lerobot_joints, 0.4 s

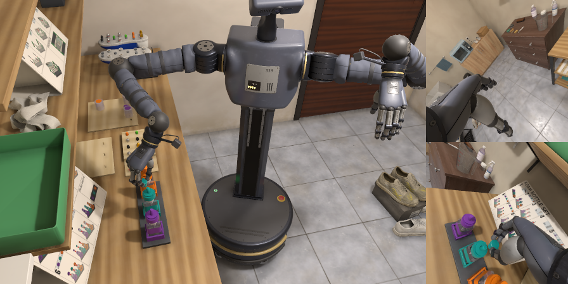R joints 80 73 -90 118 43 -75 84, 517 -375 187, 3 -2 -100, 86 -51 4, 16, tips 15 31 124, 24 60 125, 6 62 125, -10 42 56, -22 42 51. L joints 114 79 -69 118 91 -98 39, 421 354 471, 0 0 -100, -100 0 0, 96, tips 15 12 123, 21 -106 124, 4 -106 125, -13 -107 122, -28 -104 102. Torso joints 742. Base. Camera 1352 -9 1184, -73 -10 -68, -15 99 1
{"right_j1.pos": 79.7, "right_j2.pos": 73.0, "right_j3.pos": -90.3, "right_j4.pos": 117.9, "right_j5.pos": 43.2, "right_j6.pos": -75.4, "right_j7.pos": 83.9, "right_grip.pos": 16, "right_thumb_x.pos": 14.9, "right_thumb_y.pos": 30.7, "right_thumb_z.pos": 124.0, "right_index_x.pos": 23.7, "right_index_y.pos": 60.4, "right_index_z.pos": 125.3, "right_middle_x.pos": 6.4, "right_middle_y.pos": 62.3, "right_middle_z.pos": 125.0, "right_ring_x.pos": -10.4, "right_ring_y.pos": 42.2, "right_ring_z.pos": 55.9, "right_little_x.pos": -22.0, "right_little_y.pos": 41.7, "right_little_z.pos": 51.0, "left_j1.pos": 113.6, "left_j2.pos": 79.3, "left_j3.pos": -69.4, "left_j4.pos": 118.4, "left_j5.pos": 91.4, "left_j6.pos": -97.7, "left_j7.pos": 38.8, "left_grip.pos": 100, "left_thumb_x.pos": 15.0, "left_thumb_y.pos": 12.0, "left_thumb_z.pos": 123.1, "left_index_x.pos": 21.1, "left_index_y.pos": -105.7, "left_index_z.pos": 124.2, "left_middle_x.pos": 4.0, "left_middle_y.pos": -106.2, "left_middle_z.pos": 125.3, "left_ring_x.pos": -12.5, "left_ring_y.pos": -106.9, "left_ring_z.pos": 121.5, "left_little_x.pos": -28.1, "left_little_y.pos": -104.4, "left_little_z.pos": 102.2, "t1.pos": 741.9, "forward.pos": 0.0, "left.pos": 0.0, "turn_left.pos": 0.0}

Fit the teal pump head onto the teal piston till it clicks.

{"right_j1.pos": 77.9, "right_j2.pos": 71.7, "right_j3.pos": -90.9, "right_j4.pos": 118.6, "right_j5.pos": 39.8, "right_j6.pos": -75.5, "right_j7.pos": 87.2, "right_grip.pos": 1, "right_thumb_x.pos": 16.7, "right_thumb_y.pos": 46.4, "right_thumb_z.pos": 119.1, "right_index_x.pos": 22.3, "right_index_y.pos": 52.1, "right_index_z.pos": 123.1, "right_middle_x.pos": 6.1, "right_middle_y.pos": 54.5, "right_middle_z.pos": 122.0, "right_ring_x.pos": -10.6, "right_ring_y.pos": 42.1, "right_ring_z.pos": 55.9, "right_little_x.pos": -21.6, "right_little_y.pos": 41.7, "right_little_z.pos": 50.9, "left_j1.pos": 113.7, "left_j2.pos": 79.3, "left_j3.pos": -69.4, "left_j4.pos": 118.4, "left_j5.pos": 91.4, "left_j6.pos": -97.8, "left_j7.pos": 38.8, "left_grip.pos": 100, "left_thumb_x.pos": 15.0, "left_thumb_y.pos": 12.0, "left_thumb_z.pos": 123.1, "left_index_x.pos": 21.1, "left_index_y.pos": -105.7, "left_index_z.pos": 124.2, "left_middle_x.pos": 4.0, "left_middle_y.pos": -106.2, "left_middle_z.pos": 125.3, "left_ring_x.pos": -12.5, "left_ring_y.pos": -106.9, "left_ring_z.pos": 121.5, "left_little_x.pos": -28.1, "left_little_y.pos": -104.4, "left_little_z.pos": 102.2, "t1.pos": 741.9, "forward.pos": 0.0, "left.pos": -0.1, "turn_left.pos": 0.0}
